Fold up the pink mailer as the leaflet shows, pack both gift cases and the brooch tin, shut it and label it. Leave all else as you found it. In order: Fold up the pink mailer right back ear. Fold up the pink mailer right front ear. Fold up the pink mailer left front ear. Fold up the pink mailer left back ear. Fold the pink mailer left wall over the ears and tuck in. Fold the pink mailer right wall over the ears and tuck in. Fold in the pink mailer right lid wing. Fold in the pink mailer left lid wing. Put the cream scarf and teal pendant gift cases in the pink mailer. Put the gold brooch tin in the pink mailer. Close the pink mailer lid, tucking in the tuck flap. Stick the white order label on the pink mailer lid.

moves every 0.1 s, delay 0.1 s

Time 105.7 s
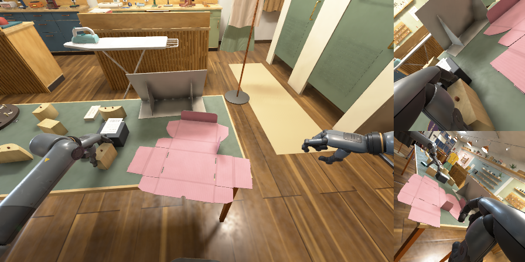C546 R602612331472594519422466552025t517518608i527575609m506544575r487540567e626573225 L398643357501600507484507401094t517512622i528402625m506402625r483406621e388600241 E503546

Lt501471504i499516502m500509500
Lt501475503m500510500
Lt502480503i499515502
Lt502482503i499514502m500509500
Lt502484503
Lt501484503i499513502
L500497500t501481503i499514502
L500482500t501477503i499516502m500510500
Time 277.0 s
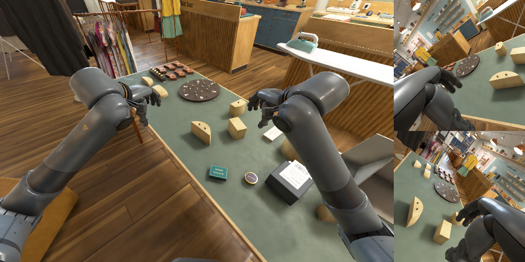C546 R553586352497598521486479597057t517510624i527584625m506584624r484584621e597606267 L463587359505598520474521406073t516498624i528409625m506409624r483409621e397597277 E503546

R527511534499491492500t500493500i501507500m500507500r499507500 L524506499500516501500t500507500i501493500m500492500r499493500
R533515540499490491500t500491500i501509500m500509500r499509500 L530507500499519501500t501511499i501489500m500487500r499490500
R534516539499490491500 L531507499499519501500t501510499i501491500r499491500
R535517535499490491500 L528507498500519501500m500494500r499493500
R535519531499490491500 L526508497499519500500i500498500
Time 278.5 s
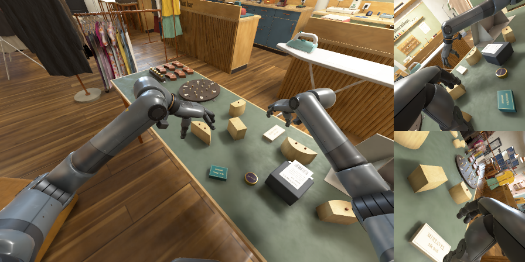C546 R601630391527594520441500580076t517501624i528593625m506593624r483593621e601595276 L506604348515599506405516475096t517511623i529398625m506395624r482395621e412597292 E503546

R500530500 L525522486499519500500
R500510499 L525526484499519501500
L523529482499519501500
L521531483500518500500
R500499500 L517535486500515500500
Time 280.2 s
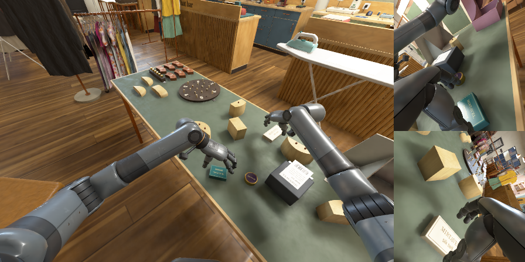C546 R602641392527594520441500581076t517501624i528593625m506593624r483593621e600597276 L524642335514599497404514524096t517511623i529398625m506395624r482395621e425604292 E503546

hold
hold
R499513501 L501513500
R498525503 L502525501500501500500
R499527502 L502527501
R499522501 L500522500
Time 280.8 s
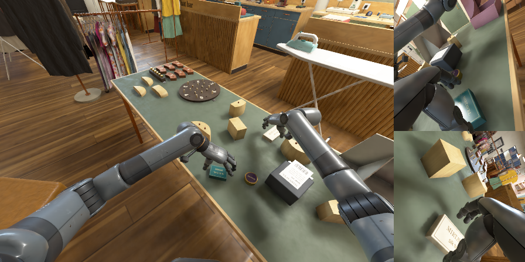C546 R601649392527594520441500581076t517501624i528593625m506593624r483593621e597598277 L525650335513599496404514525096t517511623i529398625m506395624r482395621e427606291 E503546

R500513500 L500512499
L500504499
hold
hold
Rt500502500i500497500m500497500r500497500 Lt500499500i500502500m500503500r500502500
Rt500504500i500495500m500495500r501494500 Lt500497501i500504500m500506500r500504500
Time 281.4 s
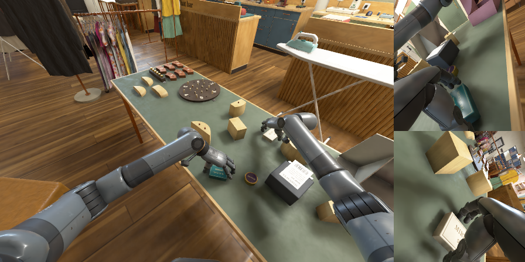C546 R601652393528594520441500581076t517501624i528593625m506593624r483593621e596599277 L525653335514599497404514525096t517511623i529398625m506395624r482395621e427607290 E503546

Rt500504500i500495500m500495500 Lt500494501i500503499
Rt500504500i500495500m500495500r501494500 Lt500492501m500506501r500504500
Rt500504500i500495500m500495500r500495500 Li500499498m500506500r500504500
Rt500504500i500495500m500495500r500495500 Lt500495500i500503499m500505500r500504500
Rt500504500i500495500m500495500r500495500 L500500500t500495500i499506500m500505500r500504500
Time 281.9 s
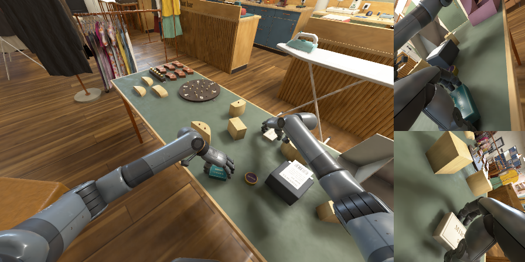C546 R601652393528594520441500581062t517506624i527584625m506585624r484584621e596599277 L525653335513599497404514525083t517503624i528403624m506405625r483402621e427607290 E503546

Rt500504500i500495500m500495500r500495500 Lt500495500i499506500m500505500r500504500
Rt500504500i500495500m500495500r500495500 Lt500495500i499506500m500505500r500504500
Rt500499500i500495500m500495500r500495500 Lt500495500i499506500m500505500r500504500
Rt500503500i500499500m500501500 Lt500497500i500502500m500501500r501506500
Rt500509500i500498500m500501500 Lt500492501i500503501r501508500
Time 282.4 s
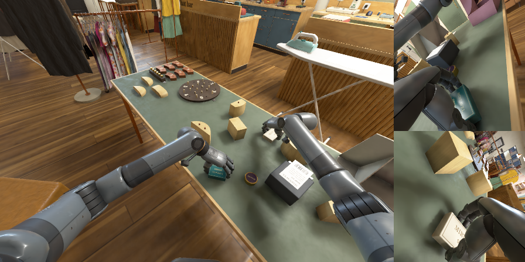C546 R601652393528594520441500581054t517508624i526578625m506578624r485576621e596599277 L525653335513599497404514525073t517500623i527411624m506411625r483408621e427607290 E503546

Rt501514499i500496500m500499500 Lt500487501i500505501m500502500
Ri500494499 Lt500486501i500507501m500503500r500501500
Rt501512499i499491499m500494499r500498500
Li500506500
Rr500498500
hold
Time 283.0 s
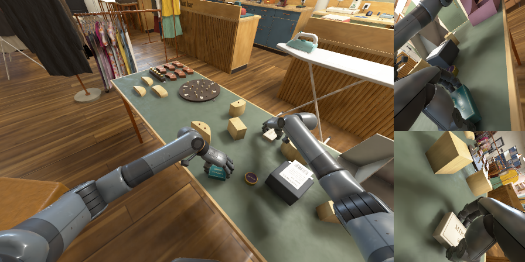C546 R601652393528594520441500581051t517512624i526579625m506579624r485574621e596599277 L525653335513599497404514525071t517498624i527411625m506410625r484410621e427607290 E503546

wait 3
L500501500
hold
hold
R500486500 L500487500
R500472500 L500471500
R500461500 L500459500
R499456499 L500453499
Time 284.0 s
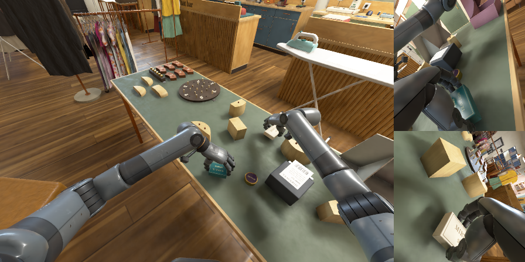C546 R602642392528594520441500581051t517512624i526579625m506579624r485573621e599597276 L525642335513599497404514525071t517498624i527411625m506410625r484410621e426604292 E503546

R497452499 L498450501
R496450498500501500500 L496449504500499500500
R491451495500503502500 L491454508500493500500
R484452493500504504500 L486461511500487499500
R478455489501505505500 L482467513500484499500
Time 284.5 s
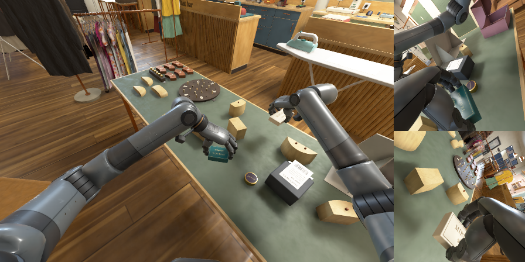C546 R597616390526595520444498583051t517512624i526579625m506579624r485573621e603592277 L521617339514599499402514515071t517498624i527411625m506410625r484410621e421598297 E503546

R473457486501506505500 L479471516500482499500
R469463483501507506500 L476474517500481499500
R467466480501508508500 L473476517500481499500
R466470476500508508500 L474480514501482499500
R465472474501509508500 L476484512501482500500e487501491
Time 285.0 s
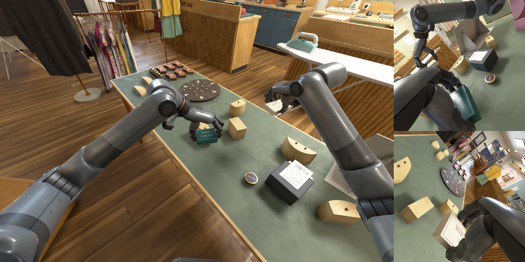C546 R580595380516597519456490589051t517512624i526579625m506579624r485573621e604593275 L509603348516599504403516480071t517498624i527411625m506410625r484410621e412595294 E503546

R465475472501510509500 L476486510501482500500
R466478469501510510500 L475487510501481499500
R467481467501509509500 L475488509501481499500
R467483464501509509500 L474488509500482500500
R468485463501509509500 L473489508500482500500
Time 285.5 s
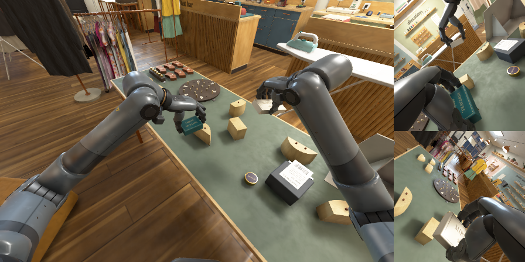C546 R561583363503598520476481595051t517512624i526579625m506579624r485573621e601599272 L495596354514598510416517448071t517498624i527411625m506410625r484410621e406595289 E503546

R471488465500509508500 L473490507501481499500
R482493478500506505500 L473491506501481499500t502487501
R493498492 L472491506501482500500
L472492505500482500500
R501500501499499500500 L472493503500481500500
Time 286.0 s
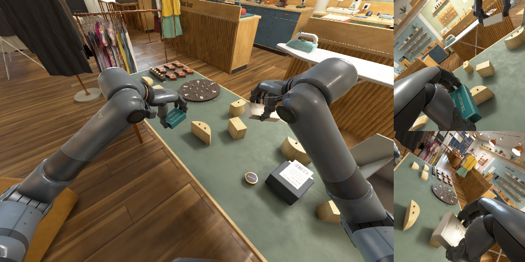C546 R553580354497598521486479597051t517512624i526579625m506579624r485573621e598602271 L480591358511598516440519422071t518498624i527411625m506410625r484410621e400595283 E503546

L472493502501481500500
L472493501501482499500
L472494501500482499500t500488500i500507500m500503500
L474495501500483500500
L485496501501489500500
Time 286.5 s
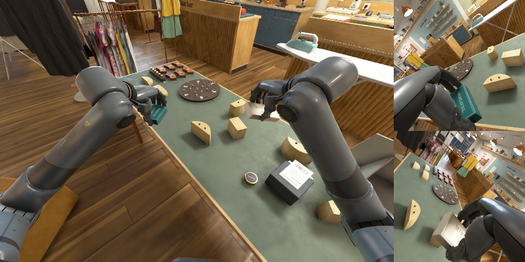C546 R553580354497598521486479597051t517512624i526579625m506579624r485573621e598602271 L464588359506598519471521407071t518498624i527411625m506410625r484410621e396595278 E503546

L496499500
R500500500
hold
B500500502
B498500511
B496500525
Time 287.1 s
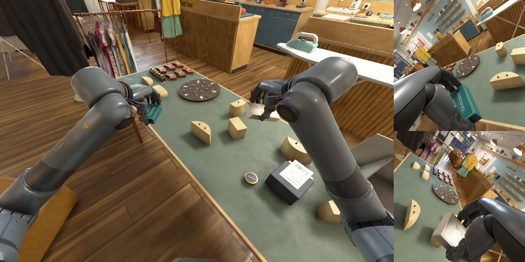C546 R553580354497598521486479597051t517512624i526579625m506579624r485573621e598602271 L463587360506598520474521406071t518498624i527411625m506410625r484410621e396596278 E503546

R499499499 L498499499 B494500535
R497499499 L497499498500500500500 B495500532
R498499499 B496500516
R502500500 L502500501 B493500502
B484500496
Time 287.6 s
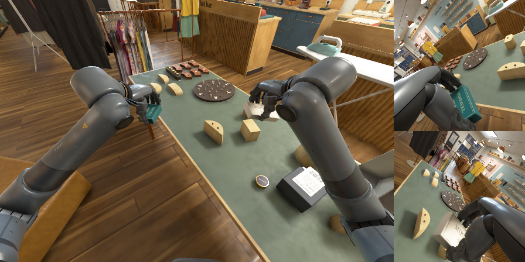C546 R553580354498598521486479597051t517512624i526579625m506579624r485573621e599602271 L463588359506598520474521406071t518498624i527411625m506410625r484410621e397596277 E503546

B472500497
Lt499487500i500506500 B460500499
B451500501
B444500502
L500499499 B439500502
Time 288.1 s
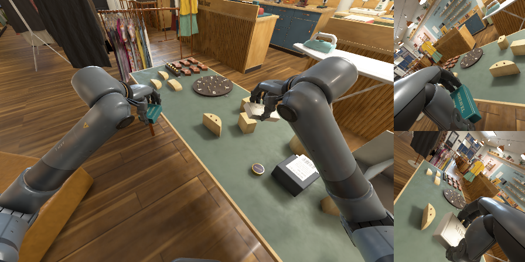C546 R553580354497598521486479597051t517512624i526579625m506579624r485573621e598602268 L463587360506598520473521406071t517498624i527411625m506410625r484410621e396595275 E503546

B436500502
B436500502
B439500501
B444500501
B450500501
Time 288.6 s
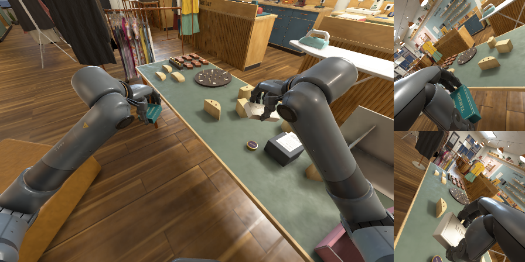C546 R553580354497598521486479597051t517512624i526579625m506579624r485573621e598602269 L463587360506598521473521406071t516498624i527411625m506410625r484410621e396596276 E503546

Lt501488500 B459500500
B469500500
B480500500
hold
B499500495
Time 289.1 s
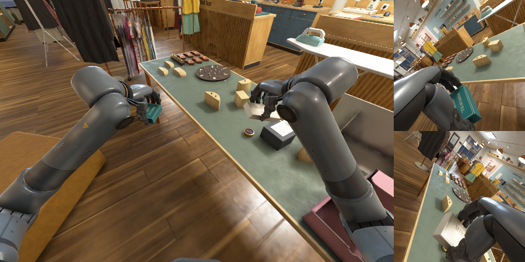C546 R553580354497598521486479597051t517512624i526579625m506579624r485573621e598602273 L463587360506598521473521406071t517498623i527411625m506410625r484410621e396596279 E503546

B501500487
B501500476
L502498498 B500500467
B499500460
R502499499 Lt502488501 B500500454
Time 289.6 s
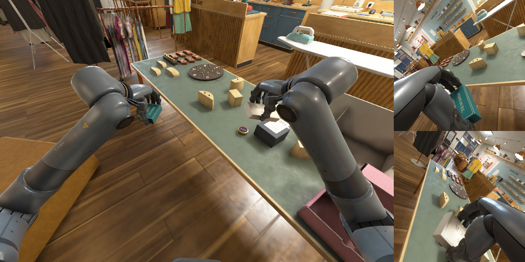C546 R553580354497598520486479597051t517512624i526579625m506579624r485573621e599602270 L463587360506598520473521406071t517498623i527411625m506410625r484410621e397595280 E503546

R501500500t502512499r500499500 B500500447
B500500440
L501500500 B500500434
R501499498 L502499499 B500500429
B500500426
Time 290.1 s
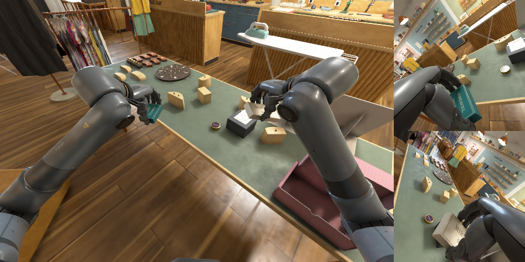C546 R553580354497598520486479597051t518512624i526579625m506579624r485572621e600602268 L463588360506598520473521406071t518498624i527411625m506410625r484410621e398595281 E503546

R501500499500501500500 B500500423
B500500420
B500500418
L501499499 B500500418
B500500419
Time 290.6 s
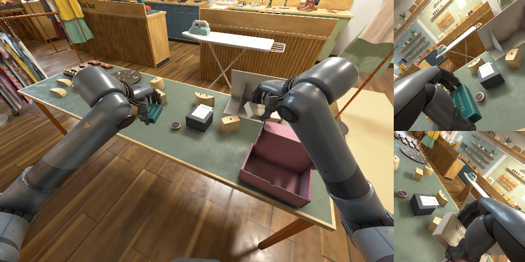C546 R553580353497598520487479597051t518511624i526579625m506579624r485572621e600602268 L463587360506598520473521406071t518498624i527411625m506410625r484410621e398595281 E503546

Lt500488500i500507500 B501500419
B501500422
B500500426
B500500430
B500500435
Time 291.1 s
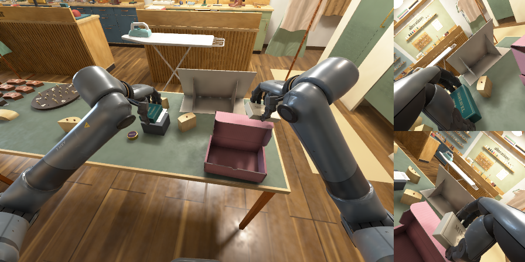C546 R553580353497598520487479597051t518511624i526579625m506579624r485572621e600602268 L464587360506598520473521406071t518498624i527411624m506410625r484410621e398595281 E503546

R499499500 L499499499 B500500441
B500500448
B500500456
B500500463
R499499499 L499500499 B500500471
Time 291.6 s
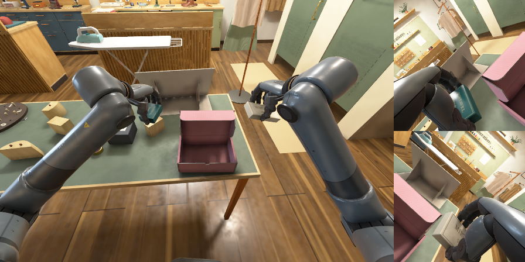C546 R553580354497598520487479597051t518511624i526579625m506579624r485572621e599602270 L463587360505598520473521406071t517498624i527411624m506410625r484410621e397595279 E503546

Rt500512499r500499500 L498500499 B500500479
B500500488
R498500501500499500500
hold
R499499500 L499500500
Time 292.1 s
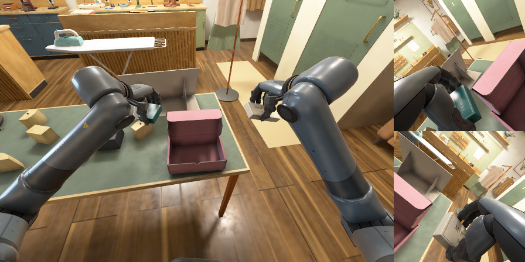C546 R553580354497598520486479597051t517512624i526579625m506579624r485571621e598602271 L463587360505598520473521406071t517498624i527411624m506410625r484410621e396595278 E503546

hold
hold
R494510494501493498500
R487520490502485495500
R485523487503482494500 Lt499488500i500506500
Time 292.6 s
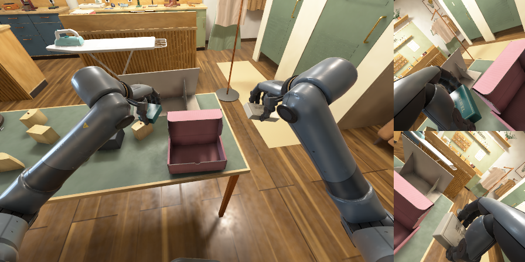C546 R551583352498598521478479595051t517512624i526579625m506579624r485571621e599604267 L463587360506598520473521406071t517498624i527411624m506410625r484410621e396595278 E503546

R486523487503482494500
R486524488503482494500
R486523488503483495500
R486523488503483495500
R486523488503482494500
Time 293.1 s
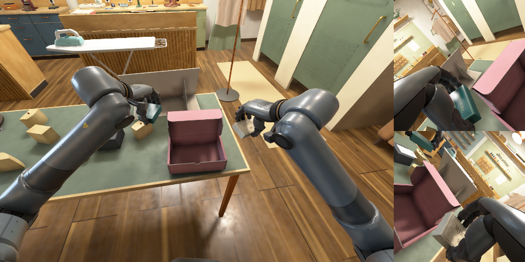C546 R544595347501596526448478583051t517512624i526579625m506579624r485571621e601607258 L463587360506598520473521406071t516498623i527411624m506410625r484410621e396595278 E503546

R485522488503482494500
R483521488502483495500 Lt501487501i500506501r499502500
R481519489502483495500
R479517489503482494500
R478517489503482494500
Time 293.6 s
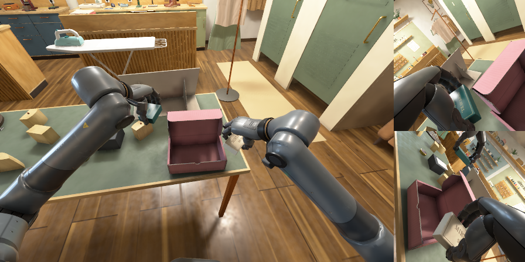C546 R533607340502595533420482557051t517512624i526579625m506579624r485571621e604607252 L463587360506598520473521406071t517498624i527411625m506410625r484410621e396595278 E503546

R477516490503483495500
R477516490503483495500
R478515490502483494500
R477515490502482494500
R476516491503482495500
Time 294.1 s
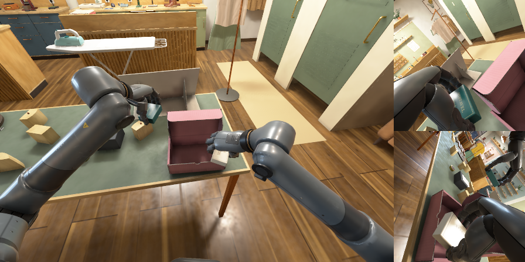C546 R521616335501593538404490526051t517512624i526579625m506579624r485571621e604605256 L463587360506598520473521406071t517498624i527411625m506410625r484410621e396595278 E503546

R472516491503483495500 Lt502488500i500507500r499502500
R469515493503483495500e486503519
R471513502502485495500
R475511513501489496500
R485506527500494498500
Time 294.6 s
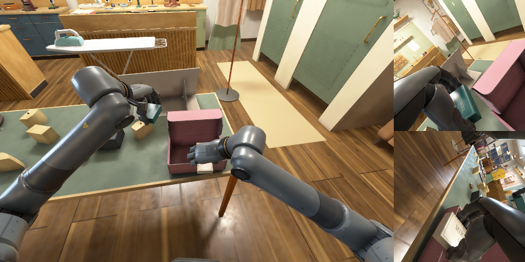C546 R505624334497591542400499495051t517512624i526579625m506579624r485571621e597605268 L463587360506598520473521406071t518498624i527411625m506410625r484410621e396595278 E503546

R493503537499498500500
R497504539
R498509536498500500500
R498518527
R499525517499500500500
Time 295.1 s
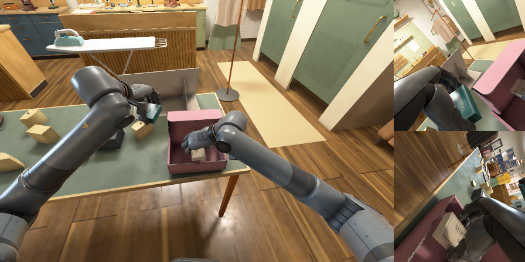C546 R502629352497592539400501492051t517512624i526579625m506579624r485571621e590602280 L463587360505598520473521406071t518498624i527411625m506410625r484410621e396595278 E503546

R500529509499500500500
R500530503498500500500
R500528500498500500500
R500526500498500500500 Lt500488500i501506500r499502500
R500524500498501500500
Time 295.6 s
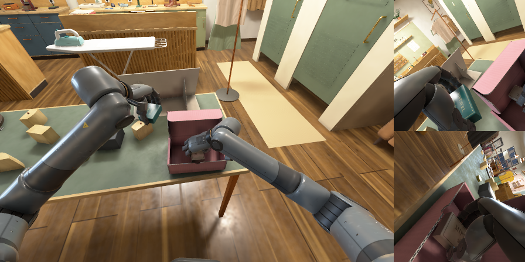C546 R501645356497593536400500491051t517512624i526579625m506579624r485571621e586605279 L463587360506598520473521406071t518498624i527411625m506410625r484410621e396595278 E503546

R500519499
R500511499499500500500
Rt502509499i500494499m500496499r500501500
Rt500503500i500498500m500499500r500501500
Rt499500500i500501500m500501500
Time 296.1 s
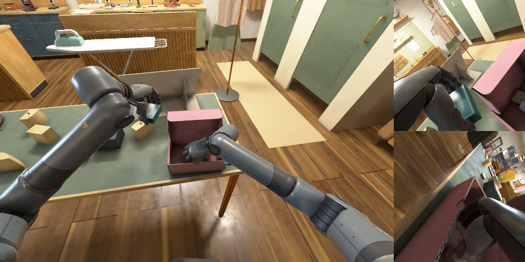C546 R501651356497594534400500492051t517511624i526578625m506579624r485571620e585606279 L463587360506598520473521406071t517498623i527411625m506410625r484410621e396595278 E503546

Rt500499500i500502500m500502500r500502501
Rt500499500i500502500m500502500r500503501
R501502499t500498500i500503500m500503500r500504501
Rt500495500i501506500m500506500r499507501
Rt500496500i501506500m500506500r498517500
Rt500498500r498519500 Li501506500r499502500
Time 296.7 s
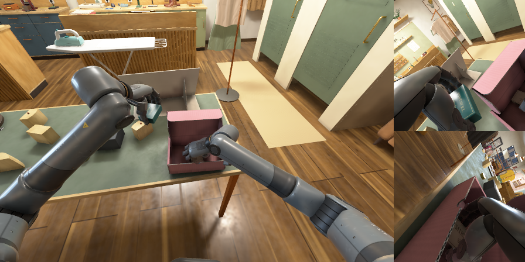C546 R501651356497594535400500492062t517506624i527585625m506585624r485574620e585606278 L463587360506598520473521406071t517498623i527411625m506410625r484410621e396595278 E503546

Rr498518500 Li501506500r499502500
Rr500504500 Li501506500r499502500
Rt500501500r500497500 Li501506500r499502500
Li501506500r499502500
Li501506500r499502500
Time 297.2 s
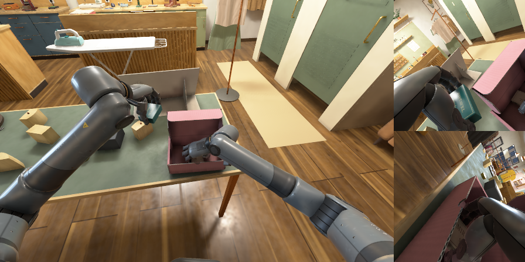C546 R501652356497594534400500492065t517506624i527587625m506588624r484589621e585606278 L463587360506598520473521406071t517498623i527411624m506410625r484410621e396595278 E503546

Li501506500r499502500
Lt499488500i501506500r499502500
Lt499488501i501506501r499502500
R501500500 Li501506501r499502500
Li501506500r499502500
Lt501488500i501506500r499502500
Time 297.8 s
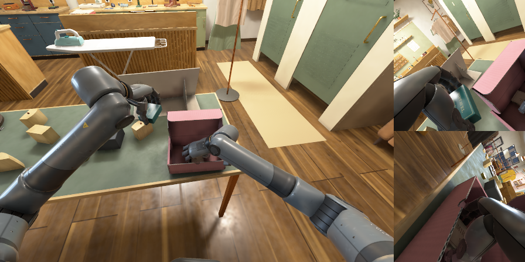C546 R501652356497594534400500492065t517506624i527587625m506588624r484588621e585606278 L463587360506598520473521406071t516498624i527411625m506410625r484410621e396595278 E503546

Li501506500r499502500
Li501506500r499502500
Li501506500r499502500
R500491499 Li501506500r499502500
R500475499501500500500 Li501506500r499502500
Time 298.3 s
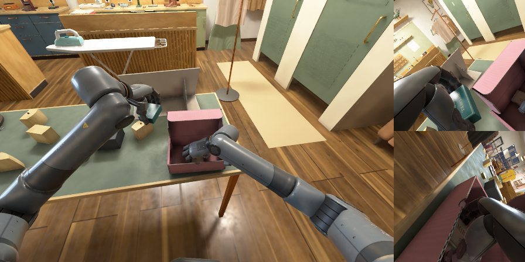C546 R502650356497594534400500492065t517506624i527587625m506588624r484588621e586606278 L463587360506598520473521406071t517498623i527411624m506410625r484410621e396595278 E503546

R500465496 Li501506500r499502500
R501463489501500500500 Li501506500r499502500
R502466483501500500500e510498495 Lt501488501i501506501r499502500
R502468477 Li501506501r499502500
R503476469501500500500 Li501506500r499502500
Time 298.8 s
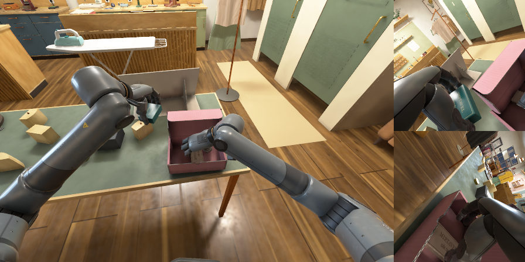C546 R502631349497593536400500492065t517506624i527587625m506588624r484588621e591603277 L463587360506598520473521406071t517498624i527411625m506410625r484410621e396595278 E503546

R504485458 Li501506500r499502500
R509489459500503501500 Lt501488500i501506500r499502500
R518487471499508503500 Li501506500r499502500
R526484487498512504500 Li501506500r499502500
R530482500497515504500 Li501506500r499502500
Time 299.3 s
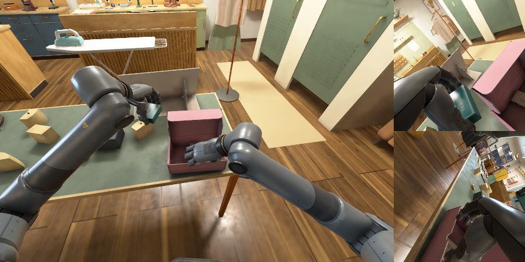C546 R510623332498593537400496503065t517506624i527587625m506588624r484588621e601604264 L463587360506598520473521406071t517498624i527411624m506410625r484410621e396595278 E503546

R529482506497517505500e510500482 Li501506500r499502500
R526483508497518505500e505502484 Li501506500r499502500
R524484509498518505500 L497511495i501506500r499502500
R523484510498517505500 L492530486502498500500i501506500r499502500
R522484510498517505500 L490544479503497500500i501507500r499502500
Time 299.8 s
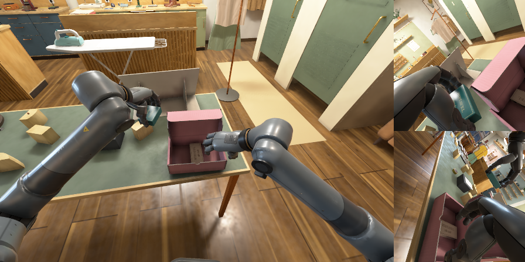C546 R524614336499595532407487535065t517506624i527587625m506588624r484588621e605605255 L461594357505598521475522406071t517498624i527411624m506410625r484410621e394598271 E503546

R522484510498518505500 L491548477503498500500i501507500r499502500
R522484509498518505500 L502544476504496500500i501506501r499502500
R522483510498518505500 L520539474507491500500i501506501r499502500
R522484511498517505500 L534532474510489500500i501506500m499504499r499502500
R520484512498517505500 L540526475512488500500i501507500r499502500
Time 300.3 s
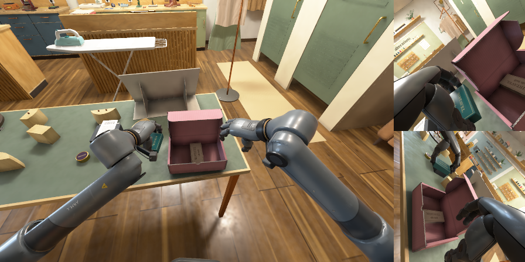C546 R537605341500596528426481564065t517506624i527587625m506588624r484588621e605606253 L467616344503594533487533406071t517498624i527411625m506410625r484410621e398610250 E503546

R517484511498518505500 L542519479513488499500i501506500r499502500
R515483512498518505500 L544510484513487499500i501506501r499502501
R514482512498518505500 L538506497511489499500i501506501r499502501
R515483512498517504500 L524505516507494500500i501506500r499502500
R515483513498517504500 L510508530503497500500i501506500r499501500e513504522
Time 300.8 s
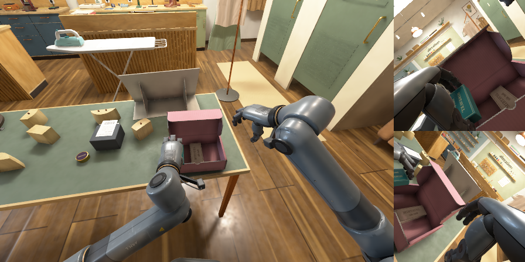C546 R544597347499597524451478584065t517506624i527587625m506588624r484588621e603606257 L486621339497586550505551414071t517498624i527411625m506410624r484410622e415621247 E503546

R513483513498517505500 L499510537i501506500r499501500e505499523
R513483512498518505500 L495513536498500499500i501506500r499501500e503498520
R514483511498518505500 L495517530495500499500i501506500r499501500
R512486508499513504500 L497520524492500499500i501506500r499501500
R506493504499506502500 L498523521491500499500i501506500r499502500
